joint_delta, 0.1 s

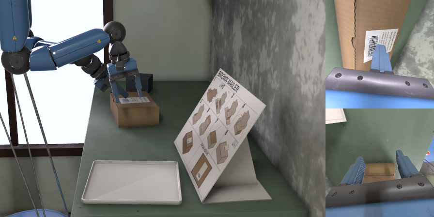R joints -1 -7 118 0 -99 -89, 428 -209 156, 21 0 -98, -98 0 -21, 70. L joints -45 -9 98 -37 -59 -34, 451 3 102, 72 0 -69, 69 0 72, 0. Torso joints 777. Base. Camera 160 -1714 593, 24 92 -30, 97 -25 2

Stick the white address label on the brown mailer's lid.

R499499502500500501500 L504507470501515509500 B500500500
